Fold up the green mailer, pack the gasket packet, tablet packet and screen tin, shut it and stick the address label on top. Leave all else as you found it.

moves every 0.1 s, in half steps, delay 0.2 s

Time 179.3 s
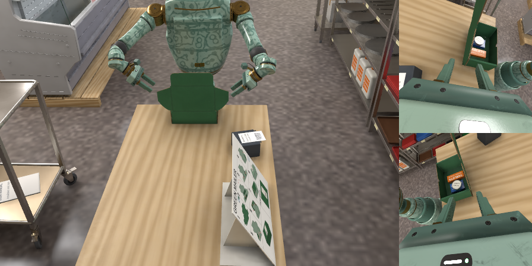C535 R435741685576565496489507401050e385718758 L533744675424564506505496600050e574727742

hold
hold
R524520502500504500500 L478518506500494500500
R547538502500508500500 L457536510500488500500
R555544504499508502500 L451544513500486500500
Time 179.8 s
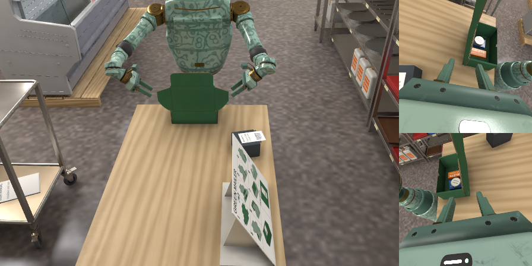C535 R434744681577564504502504400050e392716751 L533744675424565506505496600050e574727742

R551538504499508502460 L454538512500486500460
R533522503500506500460 L470524508500492500460
R512506503500502500461 L491508504500496500460
L499500502500500500489
L502500501500500500500
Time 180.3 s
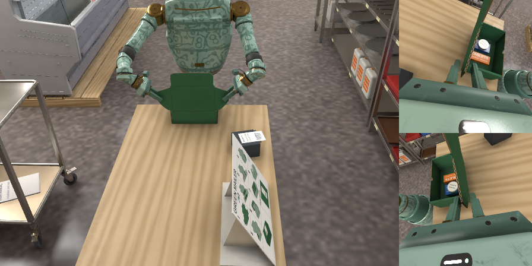C535 R446754681577564499495504400010e394724754 L522754678424565498494496600011e569738748

hold
hold
hold
R499500502502504501500 L501500503500498500500
R502500513502530501500 L500500507500486500500
R503500523501558503500 L500500512498474499500
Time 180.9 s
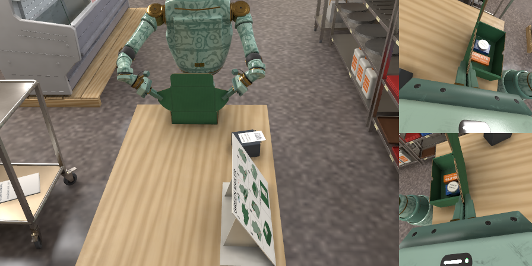C535 R446754682577564498495504400002e394724754 L522754678424565498494496600002e569738748

R507500532501566503500 L496500519499458497500e499556553
R511500529503564502500 L492500521501444498500e491564567
R514500524503562502500e470514552 L490500522499438497500e486560568
R516502523502560504500e486518536 L487500522499440497500e477550563
R518502520502560504500e502522520 L485500521501440498500e463542555
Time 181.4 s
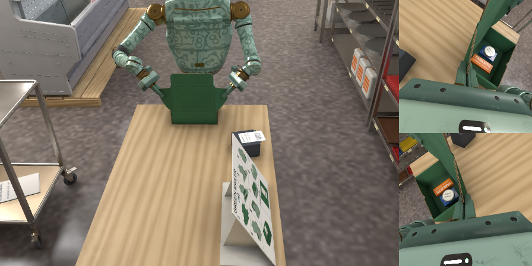C535 R448753687564566460445503417002e381730771 L521754682430566471459497591002e569749759

R522502518503560502500e523530504 L482500519502438497500e449536551
R526502515503564502500e548542489 L478500517502436497500e432530546
R528502512502568504500e575554474 L474502517501432498500
R533504507499572502500 L470504515498428499500
R534504506495576501500 L469504514496424500500e414506536
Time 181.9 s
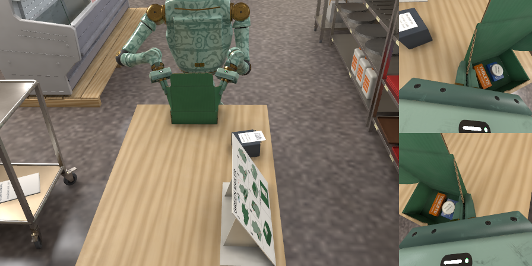C535 R453753692527567431407501464002e384738775 L517754687462567436413498550002e557761775

R530514515475564499500 L475514523476438505500e481514549
R522526529447542499500e532542544 L484526535451460509500e552528577
R512538539432520502500e472516548 L494538543433480507500e605526582
R504544537425506505500e458504540 L497544537427494506500e625508552
R503542530436500507526e474504533 L500544532436510499500e621492519
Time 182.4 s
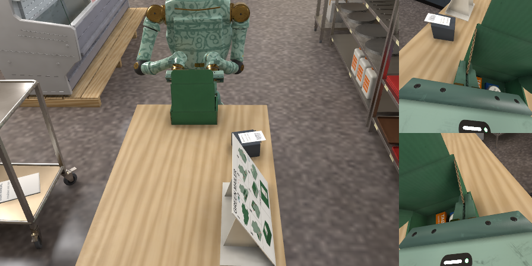C535 R460757697484545412402503519002e408754776 L511757693503544410400497495002e547766790

R505524519464498507500 L505526519465524489500e605480494
R506504525 L509510508490528485500
R510496562 L506502501499516490500
R500490579509492508500e472502537
R465482552531468527500e403446508
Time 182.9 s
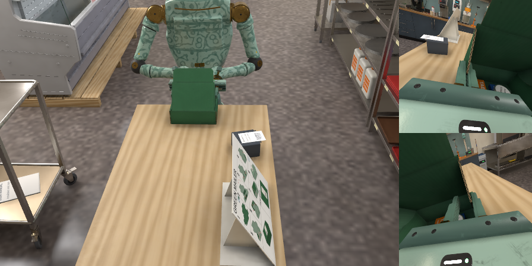C535 R461763705483509402402507517028e402755783 L513764698489508401401501511002e576764795

R442478517549448543536e355388478
R440472500555440548500e360354467
R458466492555440548500e395350462 L500502500
R482456483553444547500
R500450472551446544500
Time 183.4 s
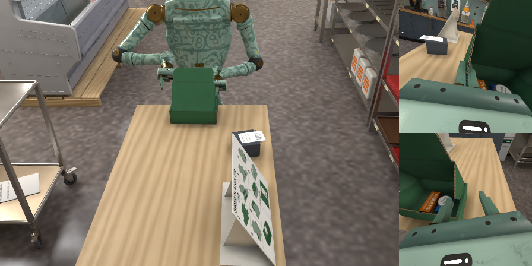C535 R451758714512542410406477477064e377737784 L512764698489508401401501511002e578763795

R507448465550448541500
R512444463552446542500
R513438461553444545500
R514432460556442547500
R520432461556440547500
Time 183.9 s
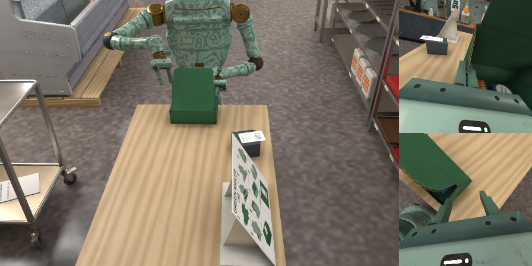C535 R451745705521584450444469423064e373708766 L513764698489508401401502511002e578763795

R530436464553442545500
R564456470537460531500
R606478474515484514500
R630496479
R636504485
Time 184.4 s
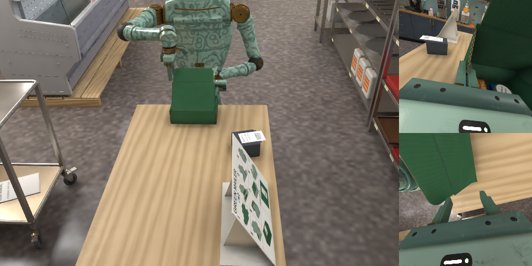C535 R462731696500600497492497400064e401686741 L513764698489508401401502511002e578763795

R598506490
R541502496
R507500500
hold
hold
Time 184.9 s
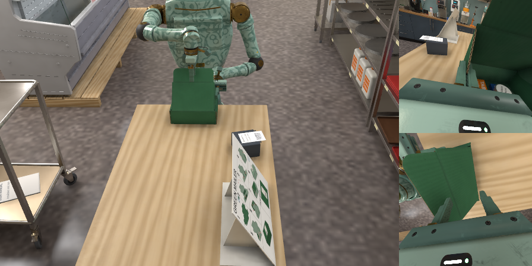C535 R486732693499600497492497400064e426685734 L513764698489508401401502511002e578763795

hold
R500516528496502500500
R499536553493504500500
R500544548495502501500
R502548529
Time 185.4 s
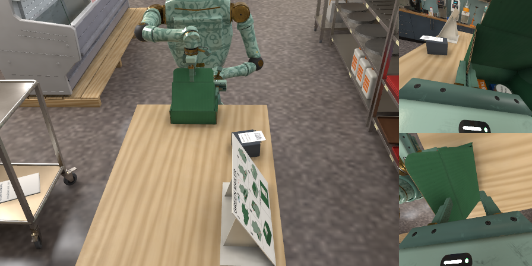C535 R486734697500600494491494401064e424685735 L513764698489508401401502511002e578763795

R502554520
R501554514500500500500
R500548504
R498544492499500502496
R498536480492500502500
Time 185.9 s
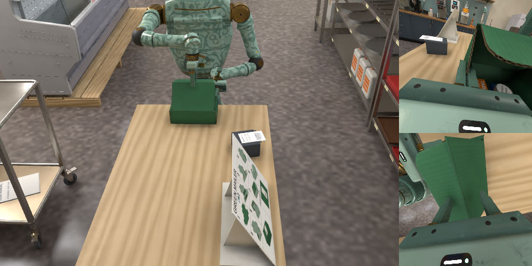C535 R486746703500600493490493401064e420692735 L512765699489507401401502511002e578763795

R497528477480500502484e496528502
R496516479463500504500e485522505
R496506484453500505476
R499500490466500503500
R501500498486500501497
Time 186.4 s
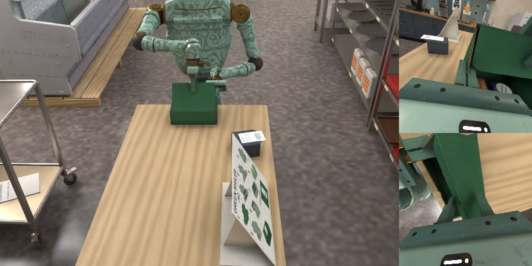C535 R486753699498597475491475404034e419698736 L513764698491509401400502509002e577764795

R499500497
L499498502498502499526
hold
hold
hold
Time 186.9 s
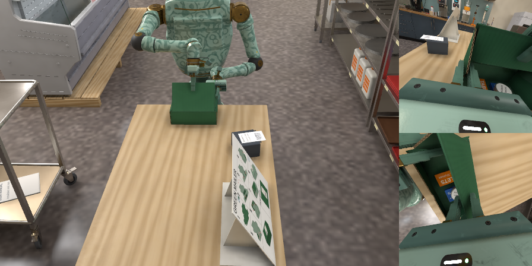C535 R486752698497593464491464407022e418699736 L513764698490509401401502510025e577763795

L500500507
L505496547
R499502502497500501505 L518492580
R501516514487502502500 L565480552e570478543
R503530527475502504500 L602470504e595458511
